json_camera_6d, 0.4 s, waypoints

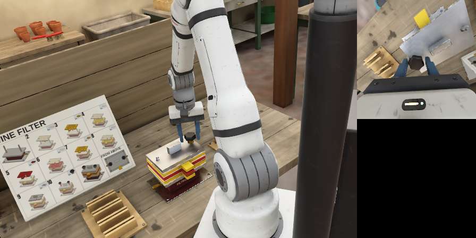R 39 62 1090, 14 85 51, -99 15 1, 47. Base. Camera 771, -14 -85 -52
{"arm": {"position": [0.039, 0.062, 1.090], "rotation": [0.067, 0.504, -0.861, -0.988, 0.153, 0.013], "gripper": 0.047}, "base": [0.000, 0.000, 0.000]}

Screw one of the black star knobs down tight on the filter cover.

{"arm": {"position": [0.039, 0.061, 1.091], "rotation": [0.061, 0.506, -0.861, -0.989, 0.149, 0.017], "gripper": 0.029}, "base": [0.000, 0.000, 0.000]}
